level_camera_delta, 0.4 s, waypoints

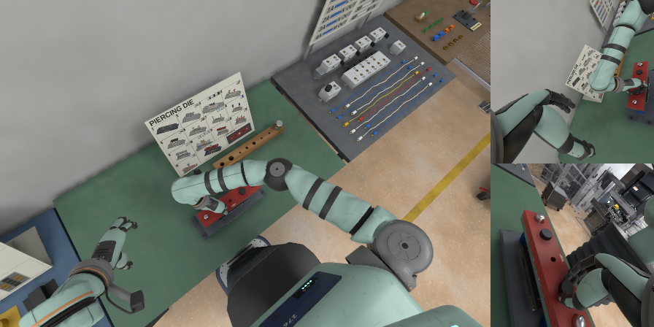R -33 858 147, 0 100 1, 92 0 -39, 20, tips 12 21 104, 20 53 106, 6 55 105. L -211 554 13, 0 100 0, 12 0 -99, 66, tips 12 0 104, 20 -79 105, 5 -79 105. Base. Camera 1844, 8 93 36, 100 -8 0

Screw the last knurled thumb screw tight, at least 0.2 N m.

R501499501499578501484t504510498i499495498m500495498 L501500501500500500499t500500500i500500500m500499500 B500500500
